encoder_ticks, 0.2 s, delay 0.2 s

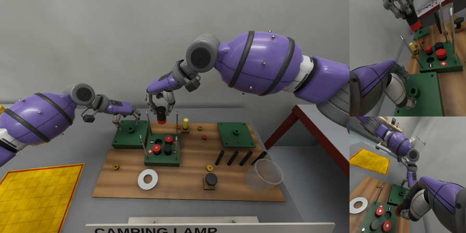R joints 112 30 -84 99 90 -56 -4, 499 47 969, -3 4 -100, 32 95 3, 25, tips 15 25 125, 25 63 126, 6 66 125, -10 43 56. L joints 75 48 -52 86 84 -60 -37, 555 200 827, 0 0 -100, -50 86 0, 50, tips 15 -14 124, 24 -79 125, 6 -79 125, -10 -40 66. Torso joints 407. Base. Head 0 47. Camera 174 0 1287, 68 0 -73, 0 -100 0
3321,2385,1097,3169,3072,1416,2007,25,15,25,125,25,63,126,6,66,125,-10,43,56,2906,2597,1454,3024,3007,1364,1623,50,15,-14,124,24,-79,125,6,-79,125,-10,-40,66,407,0,0,2048,2049,2583

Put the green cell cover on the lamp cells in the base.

3261,2276,1135,2980,3232,1286,1521,10,18,44,119,22,52,123,6,59,122,-10,42,56,2906,2598,1455,3024,3008,1364,1623,50,15,-14,124,24,-79,125,6,-79,125,-10,-40,65,407,0,0,2048,2049,2582
